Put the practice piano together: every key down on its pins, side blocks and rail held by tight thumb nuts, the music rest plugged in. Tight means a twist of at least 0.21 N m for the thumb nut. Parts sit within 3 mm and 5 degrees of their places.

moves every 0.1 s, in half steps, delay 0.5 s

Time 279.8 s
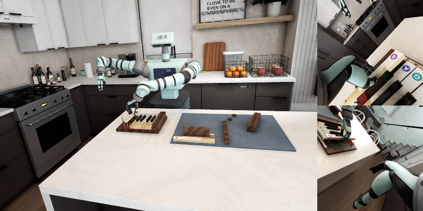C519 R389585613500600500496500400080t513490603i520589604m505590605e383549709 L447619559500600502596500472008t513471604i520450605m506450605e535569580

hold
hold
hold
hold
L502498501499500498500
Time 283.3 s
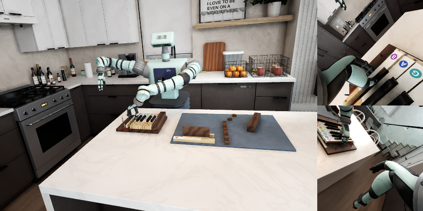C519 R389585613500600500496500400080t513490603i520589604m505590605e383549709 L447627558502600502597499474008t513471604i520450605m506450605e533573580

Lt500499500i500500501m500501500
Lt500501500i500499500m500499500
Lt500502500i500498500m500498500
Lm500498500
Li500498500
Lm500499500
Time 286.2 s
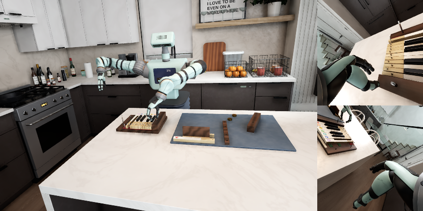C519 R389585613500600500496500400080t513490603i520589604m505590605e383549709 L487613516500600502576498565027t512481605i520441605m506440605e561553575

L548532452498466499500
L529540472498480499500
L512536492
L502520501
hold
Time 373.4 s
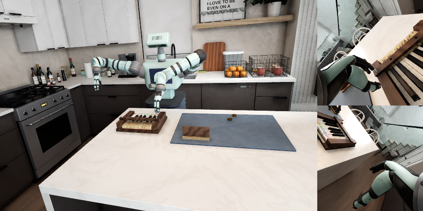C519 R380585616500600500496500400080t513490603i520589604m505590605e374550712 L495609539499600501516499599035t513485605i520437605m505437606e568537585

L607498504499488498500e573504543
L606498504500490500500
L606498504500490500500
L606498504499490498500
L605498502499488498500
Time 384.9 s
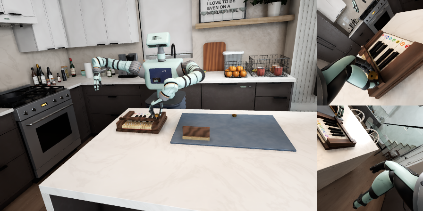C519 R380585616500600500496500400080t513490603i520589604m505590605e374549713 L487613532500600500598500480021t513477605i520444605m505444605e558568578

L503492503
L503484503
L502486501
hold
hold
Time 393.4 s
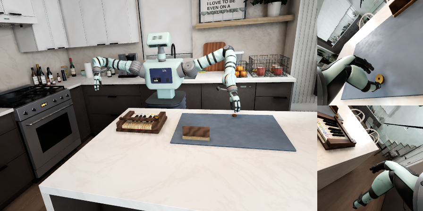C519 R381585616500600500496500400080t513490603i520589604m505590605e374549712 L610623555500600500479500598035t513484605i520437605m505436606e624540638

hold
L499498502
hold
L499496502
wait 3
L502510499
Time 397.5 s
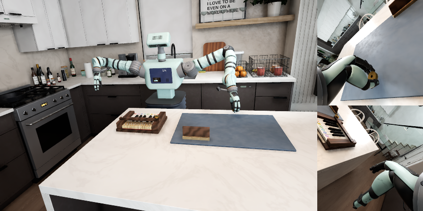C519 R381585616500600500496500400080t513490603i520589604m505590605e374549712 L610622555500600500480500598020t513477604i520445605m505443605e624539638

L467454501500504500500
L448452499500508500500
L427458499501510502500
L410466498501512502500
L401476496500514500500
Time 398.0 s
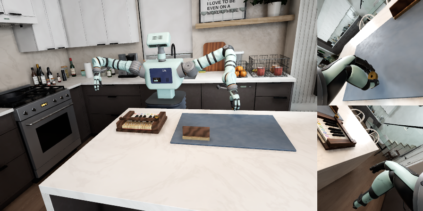C519 R381584616500600500496500400080t513490603i520589604m505590605e374549712 L609619555500600500481500598020t513477604i520445605m505443605e623538639

L396486495500514500500
L394494496501514502500
L397496497501514502500
L395496498501516502500
L395496498501516502500e476544426
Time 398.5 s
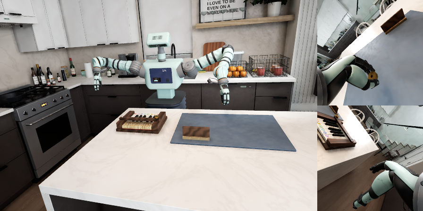C519 R380585616500600500496500400080t513490603i520589604m505590605e374549712 L588609554500600500490500600020t513477604i520445605m505443605e623540636

L395498498500514500500e466544420
L395498498500514500500e458540421
L395496498501514502500
L395496498499516502500
L397498497499516502500
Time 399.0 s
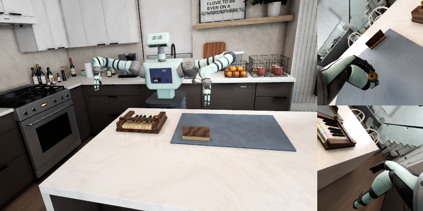C519 R381585616500600500496500400080t513490603i520589604m505590605e374549712 L559608552499600501504499600020t513477604i520445605m505443605e620551619

L395498498501514502500
L395496498501514502500
L397496497498514501500
L397496497498514501500
L397496497499514502500
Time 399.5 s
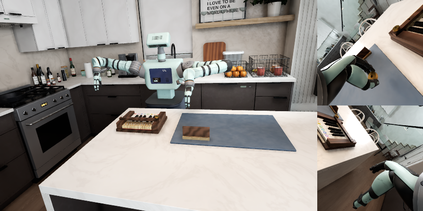C519 R380585616500600500496500400080t513490603i520589604m505590605e374549712 L530609551499600501518499598020t513477604i520445605m505443605e606561598

L397498497499514502500
L399498497499516502500
L399496497501516502500
L398496495501514502500
L396498495499514502500
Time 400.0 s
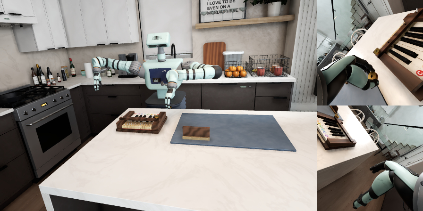C519 R380585616500600500496500400080t513490603i520589604m505590605e374549712 L501608550499600502531498595020t513477604i520445605m505443605e583567583

L399498497499514502500
L399496497499514504500
L401496496499514504500
L403496495497514503500
L407498494497514503500
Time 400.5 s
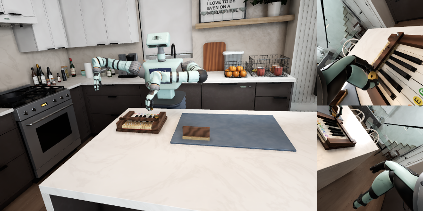C519 R380585616500600500496500400080t513490603i520589604m505590605e374549712 L471609548499600503544497590020t513477604i520445605m505443605e556570578

L419498495499512502500
L434498497499510502500
L453504497497506505500
L472508498497504505500
L491506497499502502500
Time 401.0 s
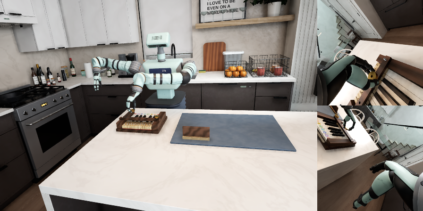C519 R380585616500600500496500400080t513490603i520589604m505590605e374549712 L443609547499600503556498583020t513477604i520445605m505443605e529571583

hold
hold
hold
hold
hold
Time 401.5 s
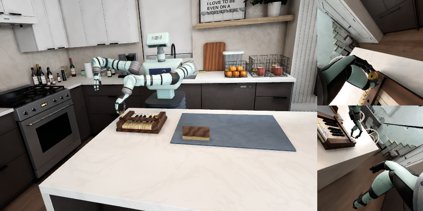C519 R380585616500600500496500400080t513490603i520589604m505590605e374549712 L431611547498600503560498580020t513477604i520445605m505443605e516571589

hold
L507496502
hold
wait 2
L504502505498500499500
L504508507495500497500
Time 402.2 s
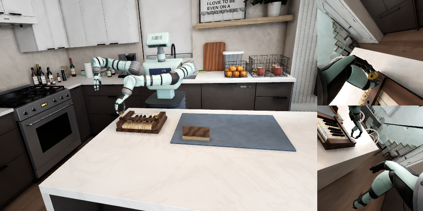C519 R380585616500600500496500400080t513490603i520589604m505590605e374549712 L431611546498600503560499580020t513477604i520445605m505443605e517571588

L506504505495500497500
L505498503
hold
hold
Lt500490497i500506498
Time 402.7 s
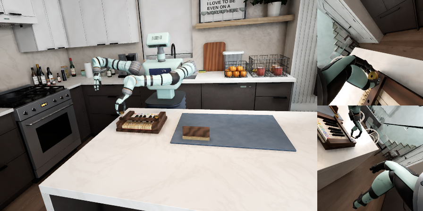C519 R380585616500600500496500400080t513490603i520589604m505590605e374549712 L431612547499600502560499580020t513477604i520445605m505443605e517572588

hold
hold
L501496504
L499498504
L501500504
L502502501
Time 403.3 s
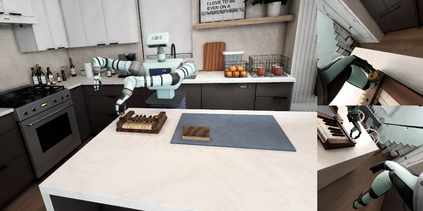C519 R380585616500600500496500400080t513490603i520589604m505590605e374549712 L432612547500600500560500580020t513477604i520446605m505443605e517572588

L502502501
L503502503
hold
hold
hold
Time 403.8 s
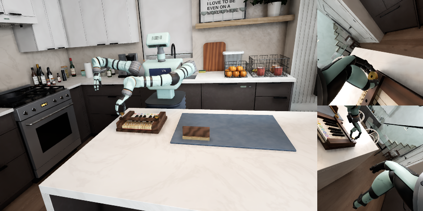C519 R380585616500600500496500400080t513490603i520589604m505590605e374549712 L431613547500600500560500580020t513477604i521446605m505443605e517572589

hold
hold
L503490503
L503484503
L504484501
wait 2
L503498503
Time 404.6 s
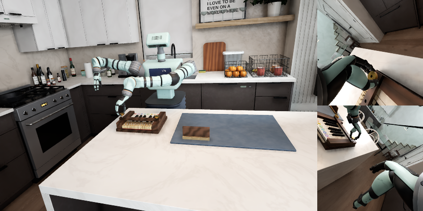C519 R380585616500600500496500400080t513490603i520589604m505590605e374549712 L431613547500600500560500580020t513477604i521446605m505443605e517572589

hold
hold
L502498501
L502500501
Lt502490497i499504499
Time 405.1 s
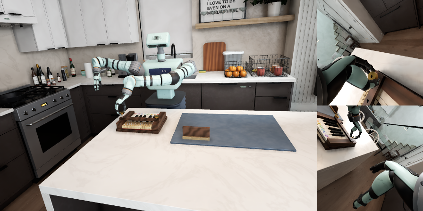C519 R380585616500600500496500400080t513490603i520589604m505590605e374549712 L431612547500600500560500580020t513477604i521446605m505443605e517571589

hold
hold
hold
hold
hold
L505498503
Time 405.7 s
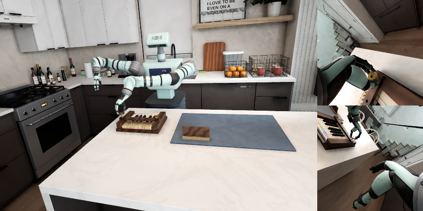C519 R380585616500600500496500400080t513490603i520589604m505590605e374549712 L431612547500600500560500580020t513477604i521446605m505443605e517572589

L505500503
L503502503
L503504503
L503502503
Lt499490498
L502500501
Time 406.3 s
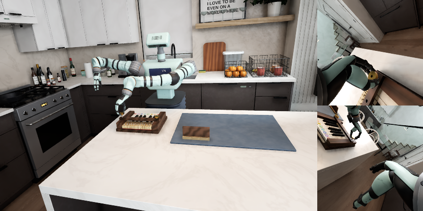C519 R380585616500600500496500400080t513490603i520589604m505590605e374549712 L431613547500600500560500580020t514477604i521446605m505443605e517572589

hold
hold
hold
L504492501
L504484501
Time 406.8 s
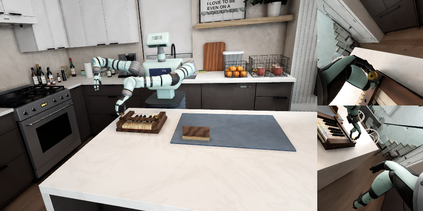C519 R380585616500600500496500400080t513490603i520589604m505590605e374549712 L431613547500600500560500580020t514477604i521446605m505444605e517572589

L503486503
hold
hold
hold
hold
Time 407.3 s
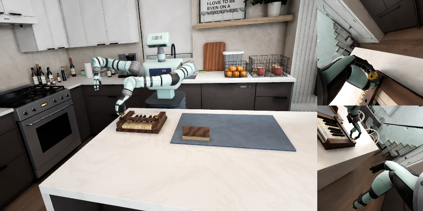C519 R380585616500600500496500400080t513490603i520589604m505590605e374549712 L431612547500600500560500580020t513477604i521446605m505443605e517572589

L504498499
L503500497
hold
hold
hold
hold
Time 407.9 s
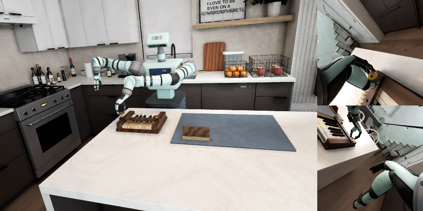C519 R380585616500600500496500400080t513490603i520589604m505590605e374549712 L431612547500600500560500580020t513477604i521446605m505443605e517572589

hold
L505500503
L505502503
L505504503
L503504503
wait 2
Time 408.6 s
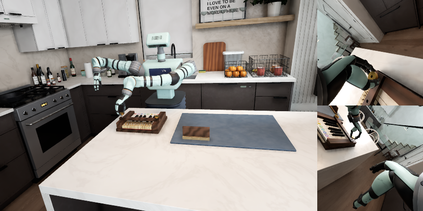C519 R380585616500600500496500400080t513490603i520589604m505590605e374549712 L431612547500600500560500580020t513477604i521446605m505443605e517572589

hold
hold
hold
L502492501
L502484501t501489498
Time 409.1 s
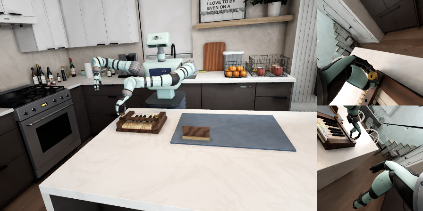C519 R380585616500600500496500400080t513490603i520589604m505590605e374549712 L431613547500600500560500580020t513477604i521446605m505443605e517573589

L503484503
hold
hold
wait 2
L502500501
L502502501
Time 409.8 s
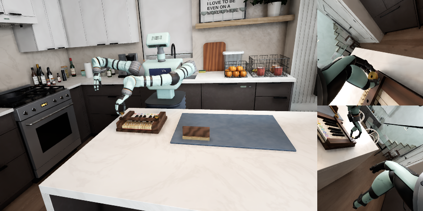C519 R380585616500600500496500400080t513490603i520589604m505590605e374549712 L431612547500600500560500580020t513477605i521446605m505443605e517572588

L504500501
hold
hold
hold
hold
L501498502
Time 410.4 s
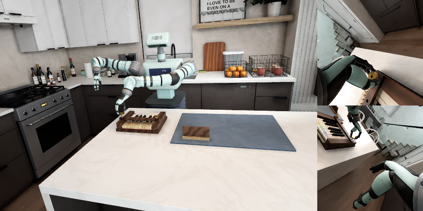C519 R380585616500600500496500400080t513490603i520589604m505590605e374549712 L431612547500600500560500580020t513477605i521446605m505443605e517572589

L499498502
L501500502
L502502501
L503504503
L503502503
hold
L502498501
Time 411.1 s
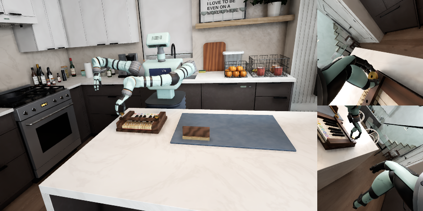C519 R380585616500600500496500400080t513490603i520589604m505590605e374549712 L431613547500600500560500580020t513477605i521446605m505443605e516572589

hold
hold
hold
L502500501
L502504501
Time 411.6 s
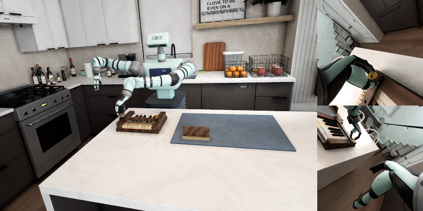C519 R380585616500600500496500400080t513490603i520589604m505590605e374549712 L431614547500600500560500580020t513477605i521446605m505443605e516573589

L503506503
L503506503
hold
L502498501500506500500
L502498501500532500500
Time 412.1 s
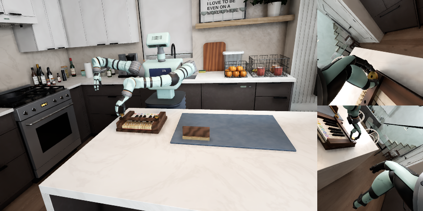C519 R380585616500600500496500400080t513490603i520589604m505590605e374549712 L431615547500600500560500580020t513477605i521446605m505443605e516573589

L502498501500560500500
L504498501500574500500
L504498499501572502500
L502498499499546502500
Lt498489496m500504499
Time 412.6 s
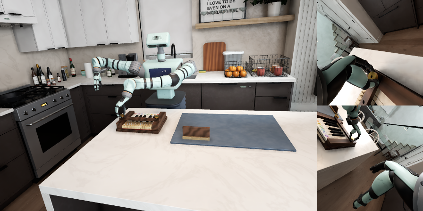C519 R380585616500600500496500400080t513490603i520589604m505590605e374549712 L431616547500600500568500573019t514477605i520446605m505444605e517574589

hold
hold
Lt498491498i499502500m500502500
Lt499497500i500501500m500501500
Lt500500501i500499500m500499500
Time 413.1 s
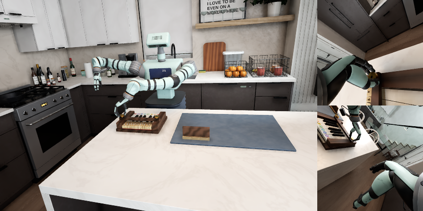C519 R380585616500600500496500400080t513490603i520589604m505590605e374549712 L431616547500600500594500533019t516477605i520447605m505445605e517577589

Lt500501500i500498500m500498500
Lt500501500i500497500m500497500
Lt500502500i500497500m500497500
Lt499505499i500494500m500494500
Lt498505499i500494500m500496500
Lt497503499m500497500
Li500497500
hold
Lt499499500
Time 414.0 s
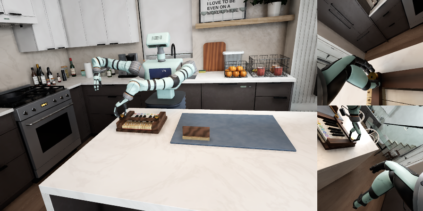C519 R380585616500600500496500400080t513490603i520589604m505590605e374549712 L431616547500600500594500533026t516481605i520444605m505442605e517577589

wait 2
R513494488500492500500t500510501i500495501m500494500 L505478503
R526492469500484500500t500515501i500489501m500489500 L513462500500496500500
R540492453500476500500t500515501i500488501m500488500 L541464492502484499500e541482477
R552494437500468500500t500512500i500489500m500488500 L572478483502470499500
R561496426498462501500t500512500i500490500m500488500 L593490477500462500500
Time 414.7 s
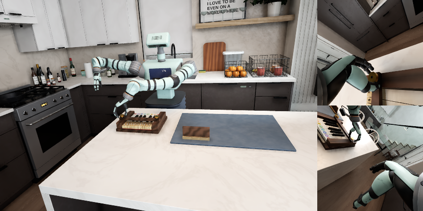C519 R380585616500600500496500400080t513490603i520589604m505590605e374549712 L431616547500600500594500533034t513484604i520437605m505438605e517577589

R566496420498458501500t500506500i500490500m500488500 L603496476500456500500
R567496417498456501500t500506500i500490500m500489500 L607498474502454499500
R565498416498456499500t500504500i500496500m500495500 L607498474502454499500
R565502416498456499500i500496500m500496500 L605498475500454500500
R565506418498456501500e530496385 L603498476502454499500
